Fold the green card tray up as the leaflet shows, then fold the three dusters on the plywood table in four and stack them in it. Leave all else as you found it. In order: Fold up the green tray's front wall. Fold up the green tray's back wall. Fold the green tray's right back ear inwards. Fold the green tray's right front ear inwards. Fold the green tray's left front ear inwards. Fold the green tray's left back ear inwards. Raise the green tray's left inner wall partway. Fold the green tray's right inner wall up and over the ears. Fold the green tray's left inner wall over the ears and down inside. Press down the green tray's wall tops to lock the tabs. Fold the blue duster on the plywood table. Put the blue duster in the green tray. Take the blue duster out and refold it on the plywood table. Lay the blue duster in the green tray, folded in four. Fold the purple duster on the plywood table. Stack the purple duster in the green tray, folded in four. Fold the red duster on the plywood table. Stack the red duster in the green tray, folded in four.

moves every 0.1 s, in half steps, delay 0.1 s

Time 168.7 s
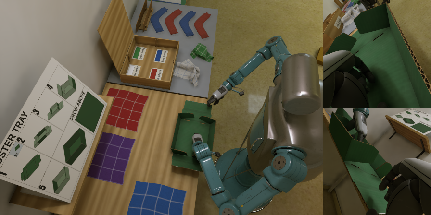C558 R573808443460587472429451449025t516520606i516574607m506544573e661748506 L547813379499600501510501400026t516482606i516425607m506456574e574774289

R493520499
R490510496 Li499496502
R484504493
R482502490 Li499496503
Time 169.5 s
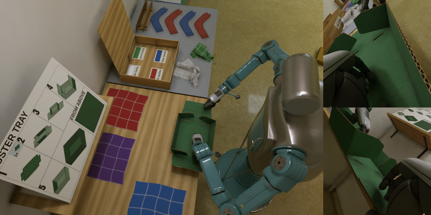C558 R568814440460587472429451449027t516518606i516575608m506544574e656754504 L547813379499600501510501400026t516482606i516425607m506456574e574774289

R490496496
R494492497
R496488499
R497486500t501500500
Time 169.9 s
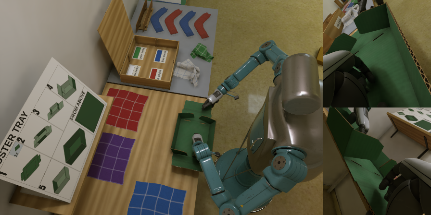C558 R565813439460587472429451449027t516518606i516575608m506544574e654754504 L547813379499600501510501400026t516481606i516425607m506456574e574774289

R497484500
R494482500500498500500 Lt499501501i499494503
R492480500500496500500
R492478497500492497500t500501500 Lt499501502
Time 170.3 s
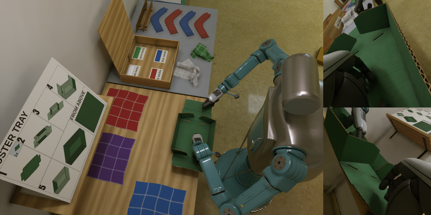C558 R565809439460587472429451449027t517518606i516575608m506544574e653752505 L547813379499600501510501400026t516481606i516425607m506456574e574774289

R490476493501490496500
R492480497501492499500
R494490500t499501500
hold
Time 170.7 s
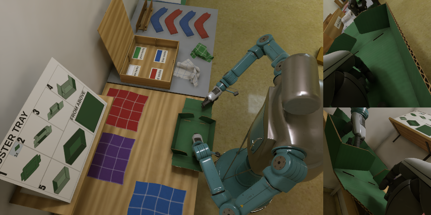C558 R564804438463588470432453444027t517518607i516575608m506544574e648746508 L547813379499600501510501400025t516481606i516425607m506456574e574774289

Li499493504
hold
R497500500501498499500
R489488494503494497500t499501499
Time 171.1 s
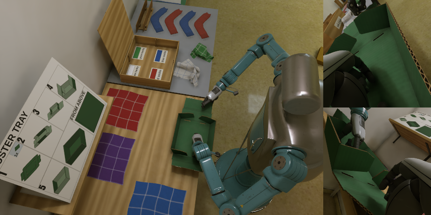C558 R563804438463588470432452444027t516518607i516575608m506544574e648746508 L547813379499600501510501400026t516481606i516425607m506456574e574774289

R482474490503490497500
R476468487503486494500
R476468487503486494500
R473466484506484494500
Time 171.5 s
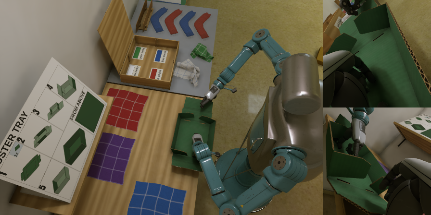C558 R560799436468589469436455438026t516518606i516575608m506544574e640739510 L547813379499600501510501400026t516481606i516425607m506456574e574774289

R470466479506484494500 Li498492503
R467466476506484494500t500501500
R467468473506482494500t501501500
R467470473507482496500
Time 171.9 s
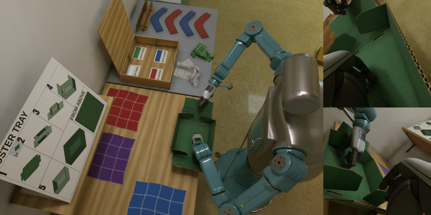C558 R555792431475592469442460429026t516519606i516575608m506544574e625724509 L547813379499600501510501400025t516481606i516425607m506456574e574774289

R467472470507484496500
R466476466507484496500
R465478465507482496500
R467482465507484496500t499501499
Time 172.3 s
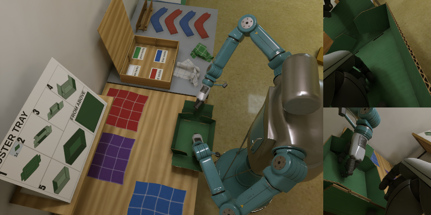C558 R549786425481594470450465421026t517519607i516575608m506544574e608707501 L547813379499600501510501400025t516481606i516425607m506456574e574774289

R469486463507484496500
R470492465506486497500e455474446
R472494466506486497500t500501500e465486456
R477496472504488499500 Li498492504
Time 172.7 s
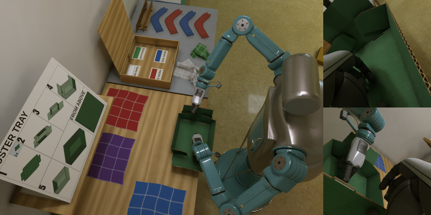C558 R543784418486595473458470415026t516519606i516575608m506544574e596696487 L547813379499600501510501400025t516481606i516425607m506456574e574774289

R480498477504492499500
R484502482504496499500
R487504482506498497500t499500500 Li498491504
R489506480510500496500e482492468
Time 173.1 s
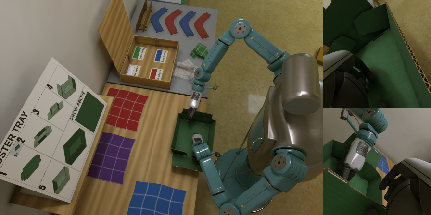C558 R540783413489596476463474411026t516519606i516575608m506544574e590694480 L547813379499600501510502400026t516481606i516425607m506456574e574774289

R490508479510500496500e484492470 Lt499502503
R491510477510500496500e483492466
R493512479513500496500e483492463 Lt499502502
R493512484
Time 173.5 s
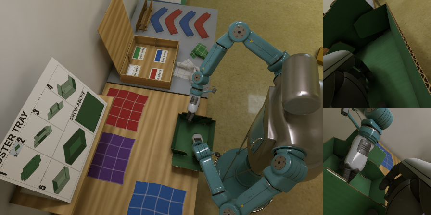C558 R538785408493598483463482409026t516519606i516575608m506544574e587692473 L547813379499600501510502400026t516481607i516425608m506456574e574774289

hold
hold
hold
R497502500501500499500t500499500
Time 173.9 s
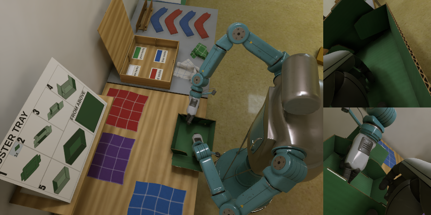C558 R538785407493599486462484409026t516519606i516575608m506544574e585692470 L547813379499600502510502400026t516481607i516425608m506456574e574774289

Re499504501 Lt499503502
R497504500t501499501e501518518
Rt502500501e503524525
Rt502500500e506520525
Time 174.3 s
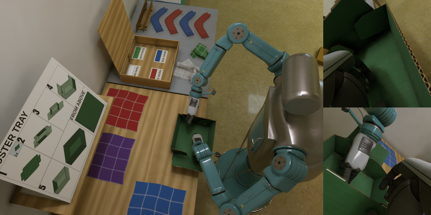C558 R538786407494599487462485409027t516518606i516575608m506544574e585692471 L547813379499600502509502400026t516481607i516425608m506456574e574774289

Re503520520
R499502499t501501500e503518520 Li499492503
Rt501501500e504520518 Le503502503
Re504522518 Le504504501
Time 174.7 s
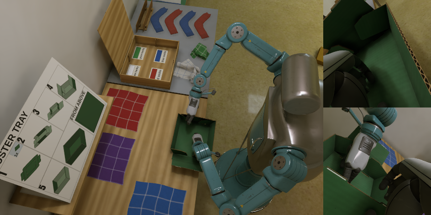C558 R538786407494599487462485409027t517518607i516575608m506544574e586697475 L547813379499600502509502400026t516482607i516424608m506456574e574774289

Re506522520 Lt500502502
Re506524520 Li499493503
Rt500501499
Re504524516
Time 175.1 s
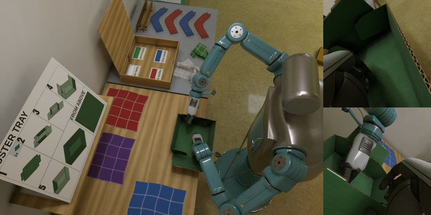C558 R538786407494599487462485409027t518518607i516575608m506544574e587701479 L547813379499600502509502400026t516482607i516424608m506456574e574774289

Re507538524
Rt501501500e510542527
Re510542524 Li498494503
Rt501501500e510546521
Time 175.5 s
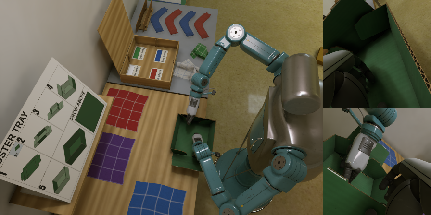C558 R538786407494599487462485409027t518518606i516575608m506544574e589708484 L547813379499600502509502400026t516482607i516424608m506456574e574774289

Re510554518
Re513560518 Lt500502501
R499502499t500501500e514568517
Re516572513
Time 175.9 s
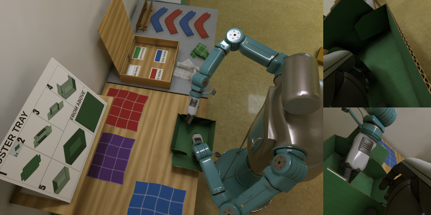C558 R538786407494599487462485409026t518519606i516575608m506544574e591719488 L547813379499600502509502400026t516482607i516424608m506456574e574773289

R497502500e513564507
hold
Rt499501500 Li499494502
Lt500501501
